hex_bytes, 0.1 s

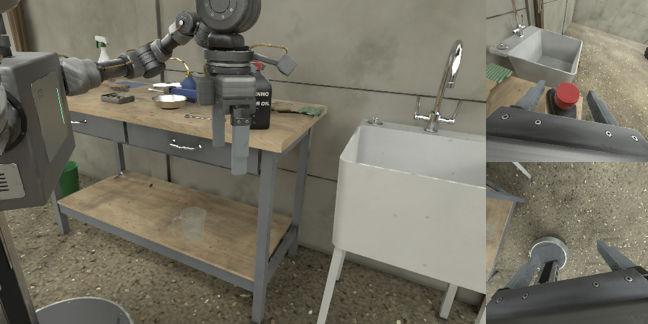R -19 173 453, 0 100 0, 31 0 -95, 110. L 52 104 1066, 83 45 -31, -35 0 -94, 80. Camera 1215, 1 39 92, 100 -3 0

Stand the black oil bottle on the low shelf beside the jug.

800800800800800800000800800800800800800A2E
